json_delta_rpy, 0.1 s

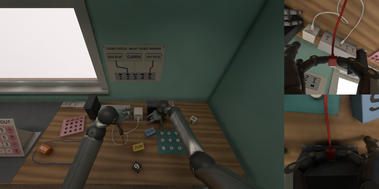R 635 -115 789, 22 6 -97, -15 99 3, 15, tips 0 -19 128, 23 78 145, 0 14 131, -23 77 145. L 527 141 975, 52 1 -85, -33 92 -19, 16, tips 0 20 129, 23 -77 145, 0 -14 131, -23 -77 146. Base. Head 0 44. Camera 133 -1 1554, 72 0 -70, 0 -100 0

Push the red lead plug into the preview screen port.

{"right": {"position": {"x": 0.7, "y": 0.0, "z": 0.0}, "grip": 0.00}, "left": {"grip": 0.01}}
